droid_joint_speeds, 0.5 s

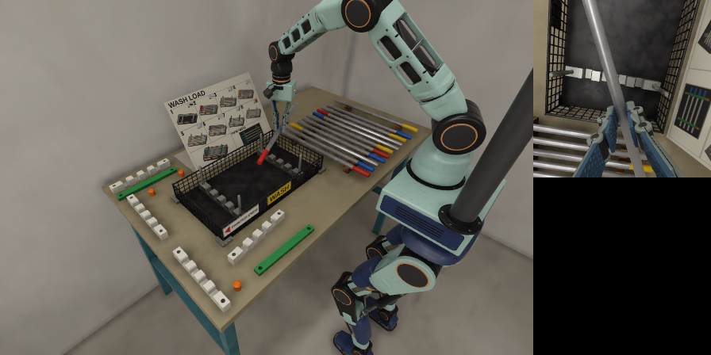R joints -24 42 -29 89 23 55 53, 578 45 166, 0 0 -100, 90 43 0, 16. Torso joints 401. Base. Camera -90 765 752, 55 -53 -65, -70 -71 -1

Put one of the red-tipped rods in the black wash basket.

[-0.33, 0.24, -0.02, -0.39, 0.08, 0.16, 0.78, 1.00, 0.000, 0.000, 0.000, 0.000]
